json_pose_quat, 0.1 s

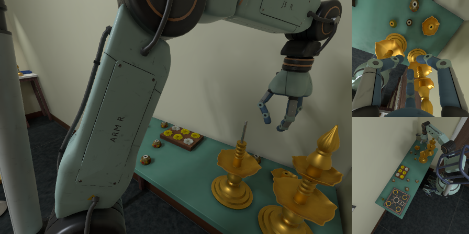R 422 -217 272, 1 1 -100, -12 -99 -1, 32, tips 0 -25 146, 20 12 145, -21 12 145. Base. Camera -81 -229 489, 72 55 -44, 61 -80 0
{"arm": {"position": [0.422, -0.217, 0.272], "rotation": [0.004, -0.998, 0.061, -0.004], "gripper": 0.032, "thumb": [0.000, -0.025, 0.146], "index": [0.020, 0.012, 0.145], "middle": [-0.021, 0.012, 0.145]}, "base": [0.000, 0.000, 0.000]}

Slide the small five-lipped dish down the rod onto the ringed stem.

{"arm": {"position": [0.447, -0.235, 0.227], "rotation": [0.000, -1.000, -0.022, -0.006], "thumb": [0.000, -0.027, 0.147], "index": [0.023, 0.013, 0.147], "middle": [-0.023, 0.013, 0.147]}}
